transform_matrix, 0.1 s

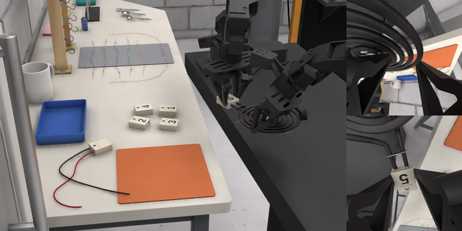R 207 -54 83, 2 -7 -100, 92 39 -1, 34. L 192 93 92, 44 -33 -84, 73 68 11, 42. Camera 586 959 639, -20 -85 -49, -97 23 0
right matrix: -0.388 0.921 0.022 0.207 0.919 0.389 -0.072 -0.054 -0.075 -0.008 -0.997 0.083; gripper: 0.034
left matrix: -0.528 0.729 0.435 0.192 0.658 0.675 -0.333 0.093 -0.536 0.111 -0.837 0.092; gripper: 0.042

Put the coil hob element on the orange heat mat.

right gripper: 0.024
left gripper: 0.031
